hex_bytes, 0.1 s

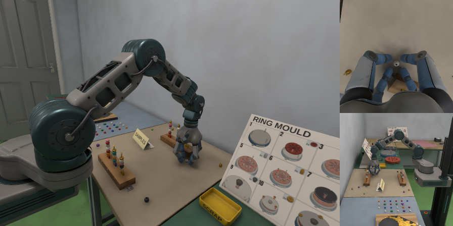R 106 419 643, 0 100 0, -44 1 90, 36, tips 0 -28 157, 28 0 157, 0 28 157, -27 0 157. Base. Camera 442, 2 31 95, 100 -7 0

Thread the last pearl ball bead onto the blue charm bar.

80A804805800800800C56800800800800800800800800800800800800800800800
